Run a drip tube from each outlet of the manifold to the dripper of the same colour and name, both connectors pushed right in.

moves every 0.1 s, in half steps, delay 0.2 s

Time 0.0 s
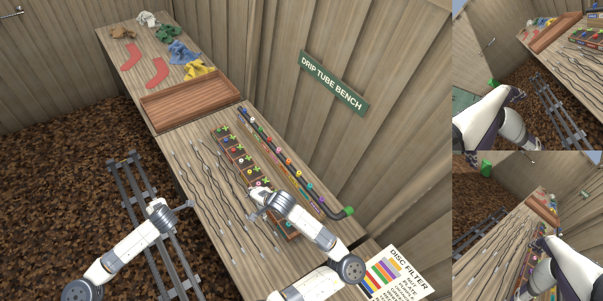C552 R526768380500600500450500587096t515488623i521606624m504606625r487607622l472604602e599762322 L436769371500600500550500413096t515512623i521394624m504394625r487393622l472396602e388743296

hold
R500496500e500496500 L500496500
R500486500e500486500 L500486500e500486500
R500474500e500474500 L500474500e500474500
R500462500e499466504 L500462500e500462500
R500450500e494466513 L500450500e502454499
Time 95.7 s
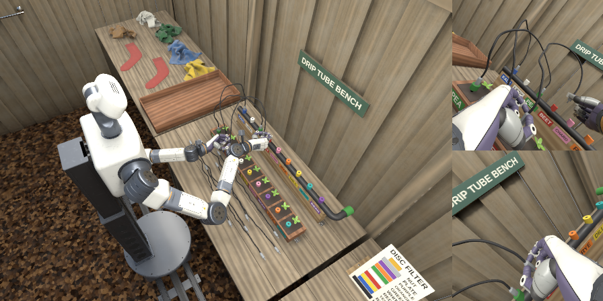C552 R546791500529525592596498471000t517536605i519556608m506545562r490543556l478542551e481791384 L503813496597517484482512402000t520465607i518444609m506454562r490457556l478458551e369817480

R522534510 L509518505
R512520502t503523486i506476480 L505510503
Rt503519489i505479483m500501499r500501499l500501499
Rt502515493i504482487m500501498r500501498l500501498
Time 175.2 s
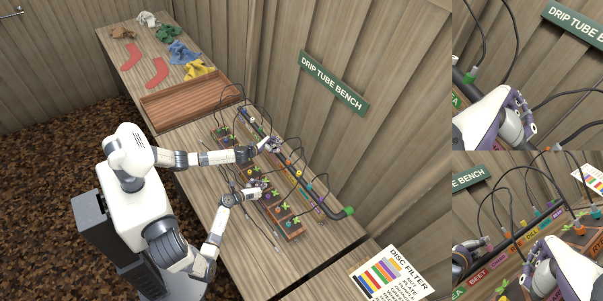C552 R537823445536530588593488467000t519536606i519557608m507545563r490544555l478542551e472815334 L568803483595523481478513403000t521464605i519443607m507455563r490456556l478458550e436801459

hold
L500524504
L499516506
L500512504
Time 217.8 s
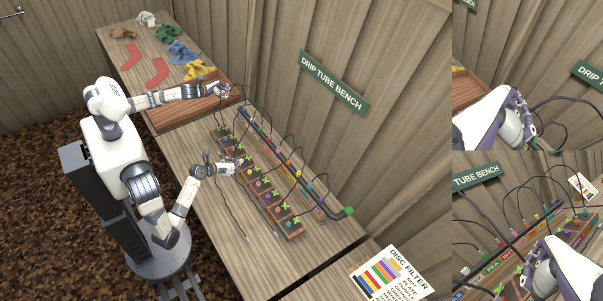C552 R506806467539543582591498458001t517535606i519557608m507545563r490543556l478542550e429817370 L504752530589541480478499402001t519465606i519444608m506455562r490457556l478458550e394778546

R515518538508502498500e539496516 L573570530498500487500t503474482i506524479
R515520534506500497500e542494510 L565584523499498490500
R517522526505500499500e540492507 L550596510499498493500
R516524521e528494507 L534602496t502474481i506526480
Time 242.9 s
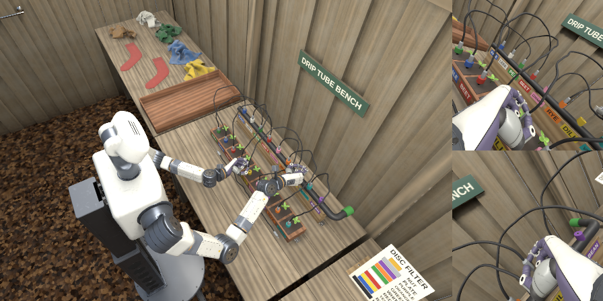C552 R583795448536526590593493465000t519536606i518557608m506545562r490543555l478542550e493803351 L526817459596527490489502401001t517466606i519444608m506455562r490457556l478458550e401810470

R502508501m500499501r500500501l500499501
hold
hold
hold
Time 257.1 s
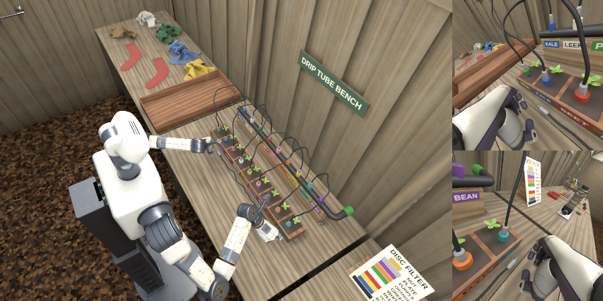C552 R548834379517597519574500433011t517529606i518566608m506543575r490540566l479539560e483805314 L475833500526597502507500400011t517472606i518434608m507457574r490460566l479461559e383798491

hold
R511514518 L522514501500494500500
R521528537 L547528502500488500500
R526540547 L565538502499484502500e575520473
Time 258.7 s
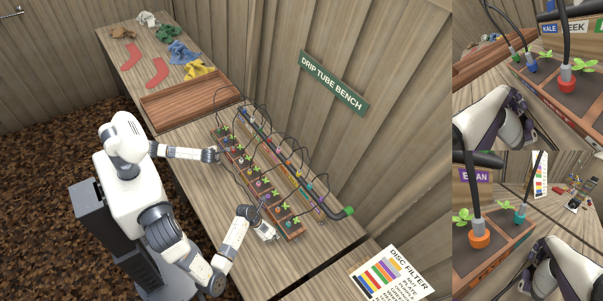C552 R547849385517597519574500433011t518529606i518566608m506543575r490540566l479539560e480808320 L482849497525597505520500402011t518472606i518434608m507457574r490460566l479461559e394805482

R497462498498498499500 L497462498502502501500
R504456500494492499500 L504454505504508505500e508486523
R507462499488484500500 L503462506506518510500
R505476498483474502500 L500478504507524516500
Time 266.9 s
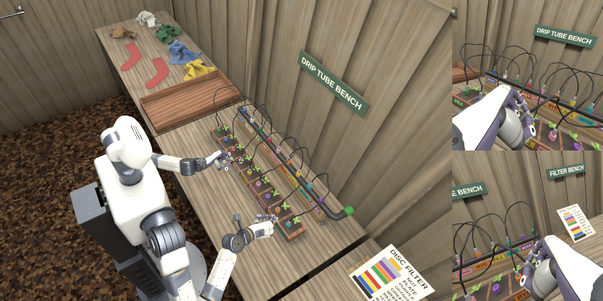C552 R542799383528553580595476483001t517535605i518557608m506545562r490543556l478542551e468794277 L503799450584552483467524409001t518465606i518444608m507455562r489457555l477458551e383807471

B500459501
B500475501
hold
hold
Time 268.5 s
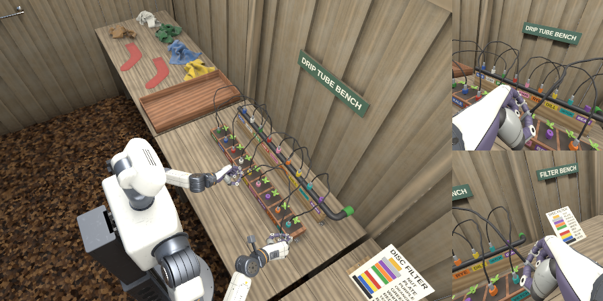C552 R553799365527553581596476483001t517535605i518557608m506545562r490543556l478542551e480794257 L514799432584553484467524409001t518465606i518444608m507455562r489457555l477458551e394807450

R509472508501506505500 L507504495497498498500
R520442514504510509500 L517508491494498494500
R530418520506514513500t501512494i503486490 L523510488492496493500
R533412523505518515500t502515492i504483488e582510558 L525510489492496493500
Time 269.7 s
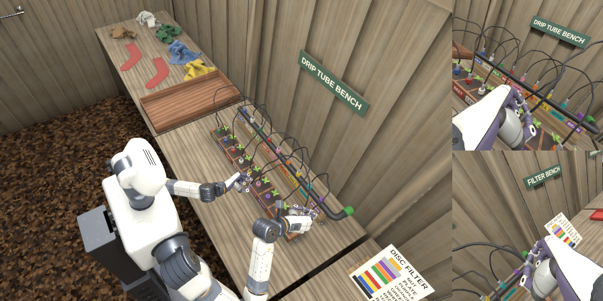C552 R574759377536548580592498460000t517536605i519557608m506546562r490543556l478542551e514794287 L527804425591539483477513404001t518465606i518444608m507455562r489457555l477458551e402813436

R590484544516500493500t503516491i504482487 L535516483489496491500
R592508545516500493500t503519490i505480485m500500501r500500501l500499501e510498538 L538518485490496490500
R585538544514500492500t504521487i505478482e499508534 L540518491494498490500
R579560543513500494500t504524485i506476480e490516533 L538518494496500491500
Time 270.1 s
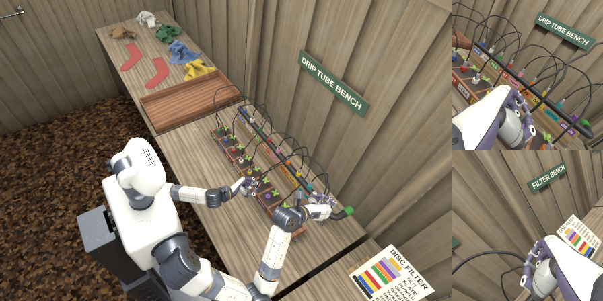C552 R592752386538537585591499460000t517536605i519557608m506546561r490544555l478543550e522791299 L534807422594531484480507402001t518465606i518444608m507455562r489457555l477458551e407815429

R560578544510500494500t504525484i506476479e482524536 L533520498498500492500
R543590545507502495500l501500500e475528536 L530522501499500495500
R518598545506502497500t505526482i506475480 L526522503
R498602543 L520522505499500497500
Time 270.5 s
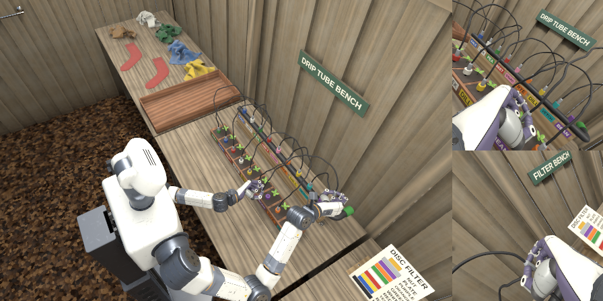C552 R607764396539529587592498460000t516536605i519557608m506546562r490544556l478542551e521793307 L542811420596525483482506402001t518466606i518444608m507455562r489457555l477458551e412816425

R483602541 L515522506
R480594539e456532532 L510520506
R485584538t505523485i505476483e464524530 L509518508
R494572535t504519488i504480486m500500499r499500498l500501499e473516531 L509516505
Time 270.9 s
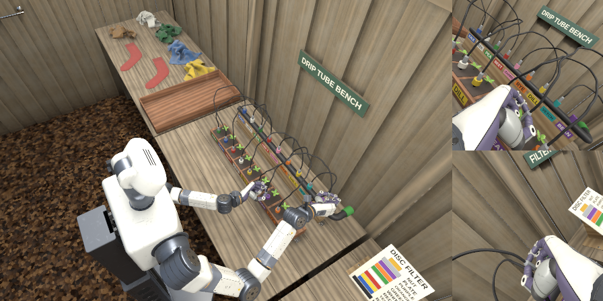C552 R606784405540526588591499459000t516537605i519557608m506546562r490544556l478542551e513800315 L546815421596523483482505402001t518466606i518444608m507455562r489457555l477458551e416816424

R498556527t503515492i503483490m500500498e487506523 L507514504
R501540519t503513494i503485492m500500499r500500499e499500509 L505512503
R501522510 L503506502
hold
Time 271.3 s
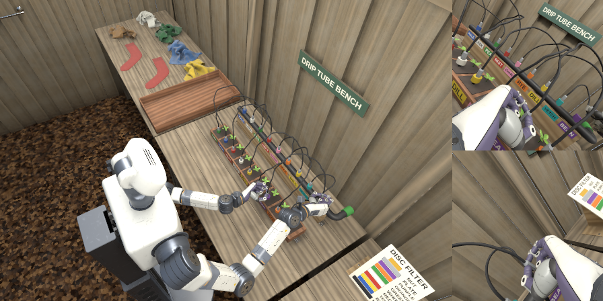C552 R605798411540526588591499459000t516536605i519557609m506546561r490544554l478543550e508803320 L547819422596523483482505402001t518466606i518444608m507455562r489457555l477458551e417816424

Rt503514493i503485491m500500501r500500501l500499501
hold
hold
hold
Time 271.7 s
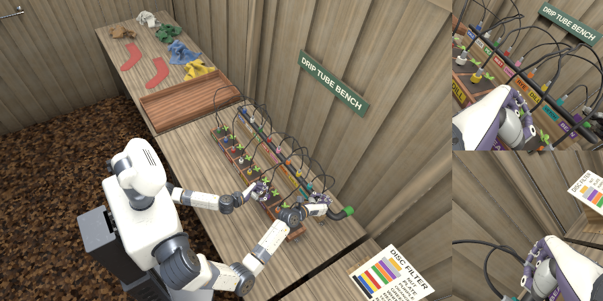C552 R605799412540526588591499459000t516536606i519557609m506546561r490544555l478542550e508803321 L548819423596523483482505402001t518466606i518444608m507455562r489457555l477458551e417816424

hold
hold
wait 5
R505504496512500507500 L502506504503500502500
R508510493520500514500 L506510510506500501500
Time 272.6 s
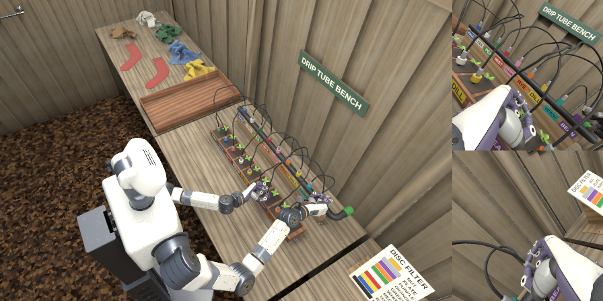C552 R605799412540526588591498459000t516536606i519557609m506546562r490544555l477542551e508803321 L548819423596523483482505402001t518466606i519444608m507455562r489457555l477458551e417816424

R509512496516500512500 L507512511
R509510501 L507510508502500501500
R507508504 L506508506
R507508504 L507506504
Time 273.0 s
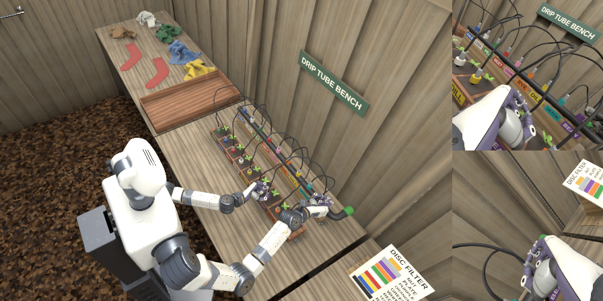C552 R607801411538521590591508459000t516536606i519557609m506546562r490544555l477542551e508804321 L549821424596524484482508402001t518466606i519444608m507455562r489457555l477458551e418816425

R504506505 L507504504
R505504503 L505506503
R502508501 L502508501
R500512500 L498512499t500486492i503514490
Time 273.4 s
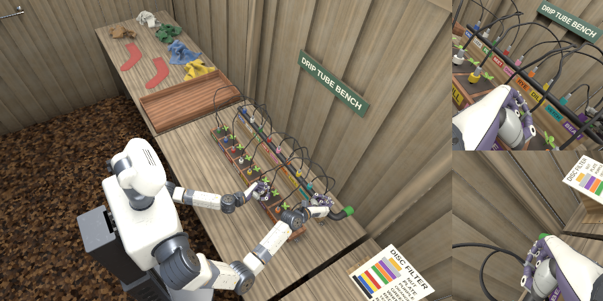C552 R608802412538520590591508459000t516536606i519557609m506546562r490544555l477542551e508803323 L550822425596525484482508402001t518466606i519444608m507455562r489457555l477458551e419815425

R497516501t503516491i503484489m500500501l501500500 L499516497t500483490i504516488
R499520502t503518489i503481487 L501520498t500480488i504519486
R498524503t503521487i504479485 L501520498t501478486i505521484
R498526503t504523485i505477482 L501520498t501476484i505523482
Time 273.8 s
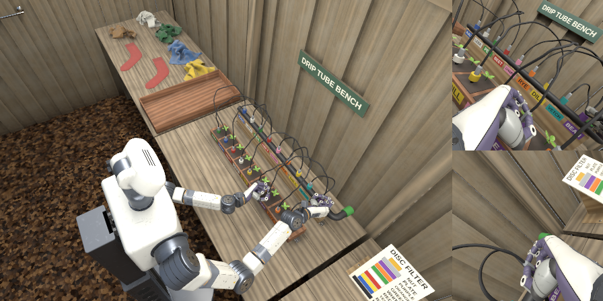C552 R608803412538520590591508459000t517536606i519557609m506546562r490544555l478542551e508803323 L550823425596524484482508402001t519465606i519444608m507455562r489457555l477458551e419815424

R499526502t505525483i506475480 L501520498t502474481i506525479
Rt505527480i506473477 Lt502474482
hold
R499522502
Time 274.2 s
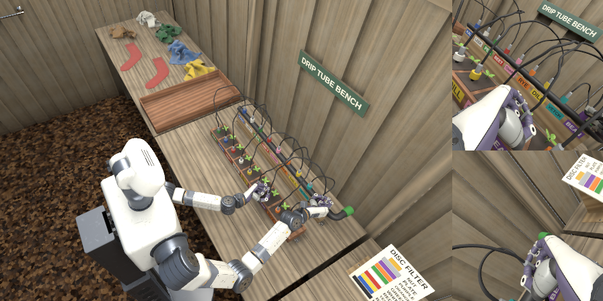C552 R608804412538519590591508460000t517536605i519557609m506546563r490544555l478542551e507804324 L550824424596524484482509402000t519465605i519444608m507455562r489457555l477458551e420815424

hold
hold
hold
hold
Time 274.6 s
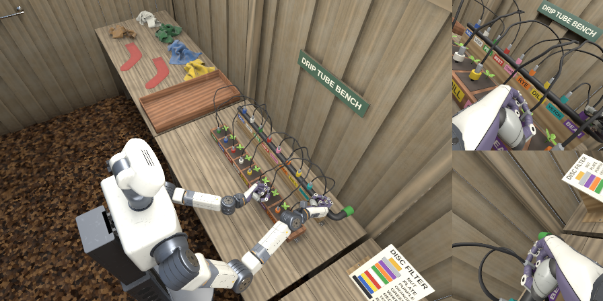C552 R607804413538519590591508460000t517537605i519557609m506546563r490544555l478542551e507804324 L550824424596524484482509402000t519464606i519443608m507455562r489457555l477458551e420815424

hold
R501512498t505525483i506474479m500499501r500499501l500500501 L499508502t500485491i503516489
R502502497t503515491i503484488m500499504r500498504 L498498503t500499499i500502499e495498509
R504500498t501501499i500498496m500500507r500498507l500499504 L501496503t500502500i500498500
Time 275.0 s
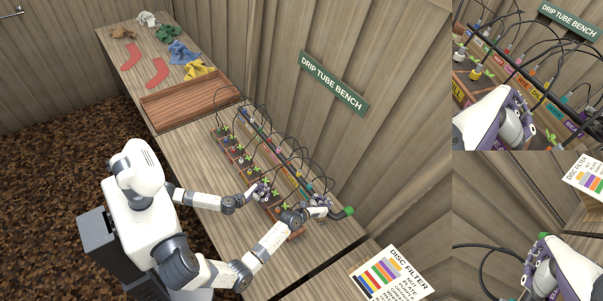C552 R607804413538519590591508460000t517537605i519557609m506546563r490544555l478542551e507804324 L550824424596524484482509402000t519464606i519443608m507455562r489457555l477458551e420815424

R503496499499500502500t501495501i499505499m500499509l501498505 L501492503t500504501i500496500
R504488500493500505500i499505499m500498505r500499503e523486488 L503484502501498505500
R508480502484498507500t501495502i499504500m500499504r500500502e538474482 L506476501502498513500t500502500
R508476502479498509500t501498501m500500502r500500502l500500502e544468484 L504474500503498518500t500501499
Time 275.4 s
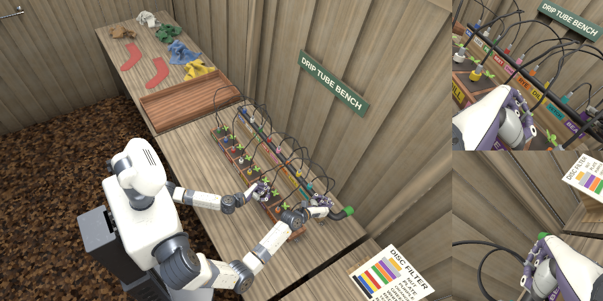C552 R608804412538521590591509459002t517535605i518559608m506544569r490541562l478541554e508803323 L550824425596525484482508402004t519467606i519441608m507455562r489457555l477458551e419815425

R502480501478498510500i500499500 L502478501503500518500t500499499i500499500m500501503r500501502l501501502
R497486501484498507500t500501499i500499500m500500501r500500502l500500502 L500488500502500513500t499499500i499499500m500501506r500501504l500501503
Lm500500507r500502507l501502503
R500502500r500499501 Lm500500506l501502505
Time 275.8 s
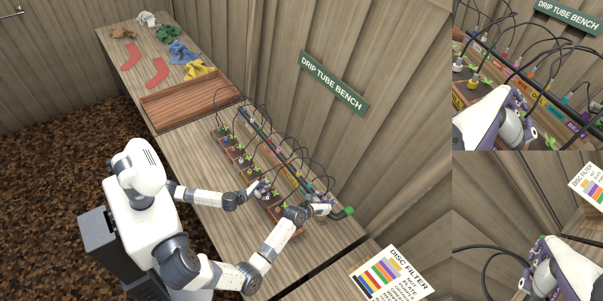C552 R609800412536534587591509459007t518531607i518563608m506543573r490541564l478540557e515798320 L551819425592535486482508402007t519469606i519439608m507455563r489457556l478458551e422815426

Rr500499501l501499501 Lm499500505r500500503l501501503
Rt500504500i501495500 Lt500495500i501505500m499501505r501500504l501501505
R501500498 L498500499
R499500497t500504500i501495500 L496502500i501505500m500500502r500501503
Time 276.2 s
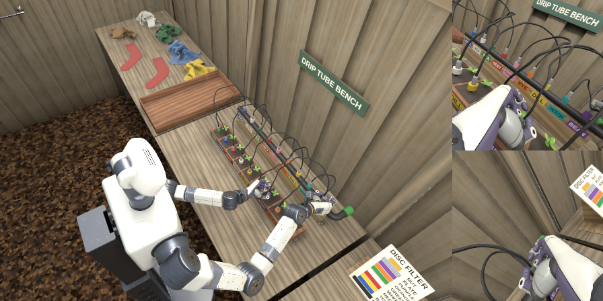C552 R609800412535537586591509459006t518532606i518562608m506543574r490540566l478540559e516797320 L550819425592538486482508402006t518468606i518438608m507456571r490459562l478460556e422814426

R499502497i500495500 Li500505500
R498504499i500495500 L499504502i500505500
Rt499501500i500495500 L499504502t499498500i500505500
R500508500t500497500i501495499 L499506502t499497500i501506499
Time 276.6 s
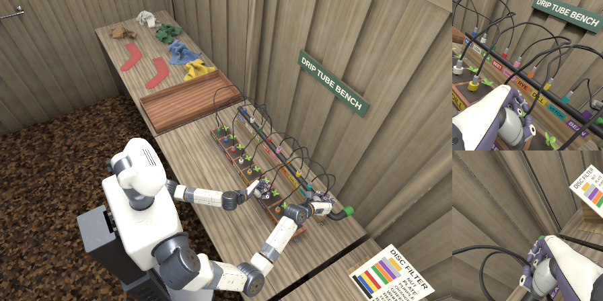C552 R609800412535537586591509459000t518536606i519557608m506543574r490540566l479539559e516797319 L550819425592537486482508402000t518464607i519444608m506457574r490460566l479461560e422814426

R500512500t499497500i501494499 L500510500t499496499i501506498
R502516501i501495498 L502514501t499498499i500501499
Rt499501500i500499499 L502514501t500488493i502511492m500500498r500500499l500500499
R502514501t500513494i502491493m500500499r500500498l500500499 Lt502478485i505520484m500500497r500500497l500500497
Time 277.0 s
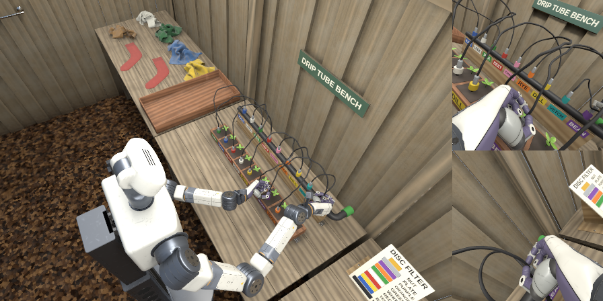C552 R609800412535537586591509460000t519534606i519552608m506543574r490540566l479539559e516797319 L550819425592537486482508402000t518464607i519447609m506457574r490460566l479461560e422814426

Rt502523487i504482486m500500497r500500497l500500498 Lt504472478i507526476m500500497l501500497
Rt503528480i506476478l501500497 Li506526477m500500497r500500497
Ri506476479m500500497r500500497 Lt504473480m500500497r500500497l501499497
R504514500t503528480m500500497r500500497l501501497 L502514504m500500497
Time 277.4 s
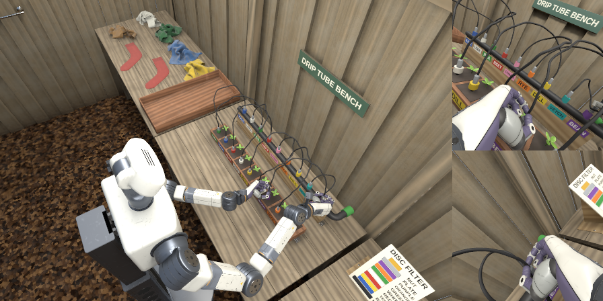C552 R608800412535537586591508460000t518535606i519551607m506543573r490540565l479539558e516797320 L550820425592537486482508402000t519462606i519447608m506457572r490460564l479461557e422814426

R509522501m500500497r500500497 L502520504m500500497r500500497l500500498
R513532501m500500497r500500497l500500498 L505530503m500500497r500499497l500500498
R516546500i506477480m500500497r500500497l500500498 L508540502m500500497l500500498
R518558501t503526482m500500497l500500498 L510550503i506526478m500500497r500499498l500499498
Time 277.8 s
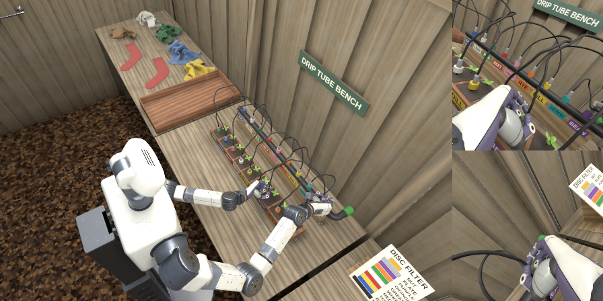C552 R609801412535537586591508460000t519538604i520549606m506543569r490540561l479540555e516797320 L550820425592537486482508402000t519462605i519447608m506456568r490460561l479460555e422814426

R520568502m500500497r500501498l500501498 L511552504m500500497r500499498
R520574502 L512554507i506526479m500499498l500499499
Rm500501498r499501499l500501499 L510552506t502475482i506525480r500499499l500499499
R517566498i506478481r499501499l500501499 Li506525481m500499499r500499499
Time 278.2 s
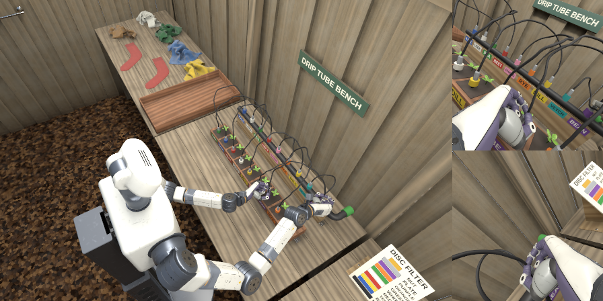C552 R610802413535535587591508460000t519538604i520549605m507543565r491540558l479540552e516797322 L550822425592535486482509402000t520461604i519447606m506456564r490459558l479459552e422814424

Rt503526483m500501499
Rr500501499l500501499 L509552508t502475483r499499499
Rr500501499
R514562499i505478482 L509550508
R508542498t501518493i503487492m500500502r500500501l500499501 L508532507t501481489i504519488m500500502r500500501l500500501
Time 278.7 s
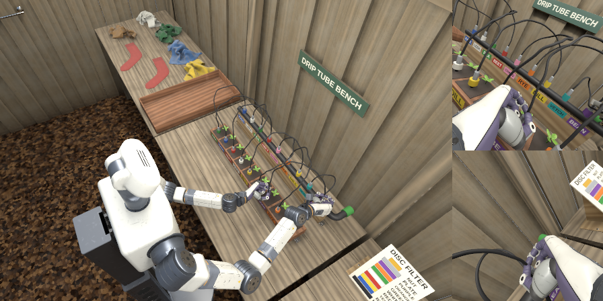C552 R610802413535535587591508460000t519537603i520549605m507545563r490542556l478542551e516797322 L550822424593535486481509402000t520461604i519447606m506455563r490458556l478458551e423814424

R501516498t498496507i498510505m500499507r500499504l501499503e496506486 L503510506t499496499i501503497m500502507r500502506l500500503e492502509
R498504499t498480509i496530509m500499506r500498508l501497506e499504486 L503500506t498508503i499489501m500502509r500502505l500501505
R496498500t497474509i495535508m500499508l500498505 L501496505t497511504i498486502m500501506r500501508
R486492488t495473506l500499503 L492494502t496512504i497487502m500499506
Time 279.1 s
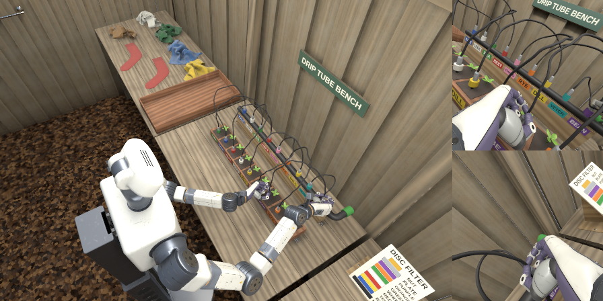C552 R609802412535537586591509460000t519536607i519553608m507544567r490541559l479541553e516797321 L550821425592537486482508402000t520462604i520446606m506457567r490459559l478459553e422815425

R472486472t495479500i499509500m500500504r500500502l500500502 L482490499t498507501i498495501r500500504l500500502
R459484451498500499500t496488498r500500502 L474492497t500501499i500499500
R451482440497500501500l501500502e481512432 L471494495i500502500
R448482438494498503500t499498499 L466494495l501500501
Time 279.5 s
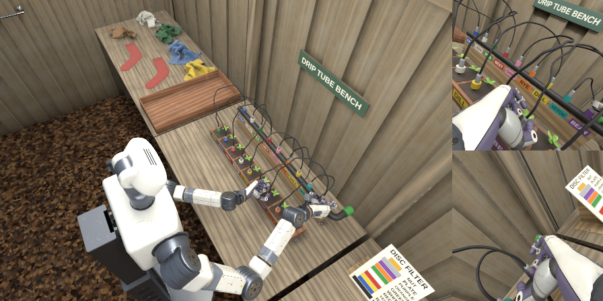C552 R605800408535538586591509459043t514506613i515584615m507543574r490540565l478539557e515799316 L548820425592538486482508402014t517473608i517433608m506456574r490460566l478459557e420815426

R444482440491498504500t500501500 L464492495501500503500
R441482441488498505500t501503500l500500501 L463490497502500508500
R441482441488498505500t501505501e488494433 L463488497504500514500l500501501e483496525
R442480439488498505500t501505501e490490432 L466490495503498518500e494492538
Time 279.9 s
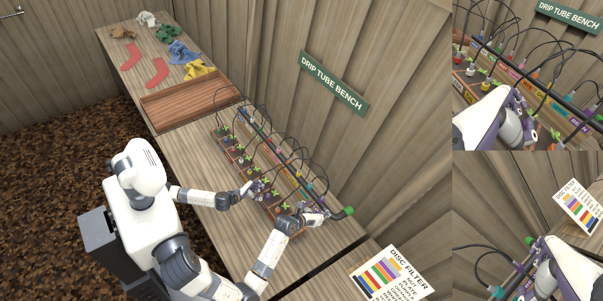C552 R594797395533543584591509459045t513503612i515583614m507543574r490540566l479539559e511801302 L541819424591539486482508402012t517472607i517434608m506456575r490460566l478459558e414816426

R444482440490498506500t501505501e488488436 L471490498503498518500e501492531
R443488442487498506500e487486437 L474490497503498518500l501501501e499496513
R444492440484498507500t501503500e489482438 L472488496503498518500
R443500438482498508500e489478438 L471488495502498520500
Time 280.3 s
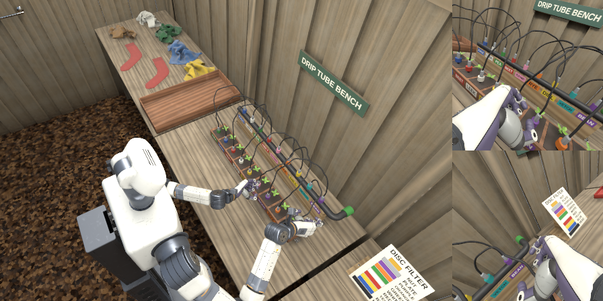C552 R582793383531551580591509459039t514510613i515583614m507543574r490540566l479539560e508800289 L534817424586550488482508402012t517472607i517435608m506456575r490460566l478460559e412815432

R445508439478498510500t501500500e488476440 L472490496502498520500
R449518441475498511500t500499500e491472444 L474490497503498518500
R450524442474496513500 L476490498503500515500
R456526447475496511500 L479492497504500514500
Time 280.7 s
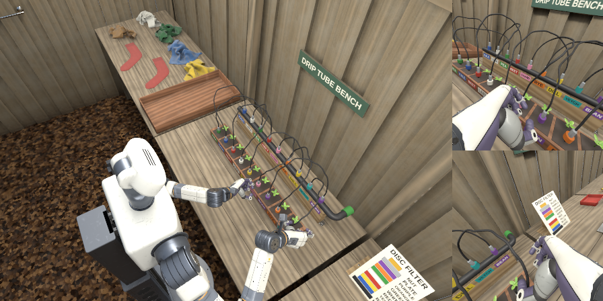C552 R570793370527564572591509459037t515511613i515583614m507543574r490540566l479539560e506796276 L528815423578561491482508402012t517472607i517435608m506456575r490460566l479461560e412815432

R463524456479498509500 L482494499502498513500
R478516474487500506500 L489496499
L496498500501500503500
L500502500
